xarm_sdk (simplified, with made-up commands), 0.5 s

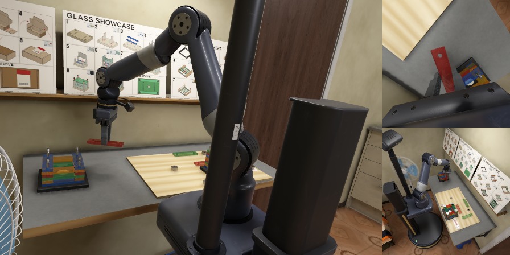R 469 243 139, 1 0 -100, -87 49 0, 29. Base. Camera -428 488 463, 80 -54 -26, -52 -84 14
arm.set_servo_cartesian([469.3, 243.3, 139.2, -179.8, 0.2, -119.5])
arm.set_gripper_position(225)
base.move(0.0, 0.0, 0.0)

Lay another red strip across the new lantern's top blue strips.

arm.set_servo_cartesian([504.0, 348.4, 134.1, -179.7, 0.3, -98.5])
arm.set_gripper_position(150)
base.move(0.1, 0.0, 0.0)
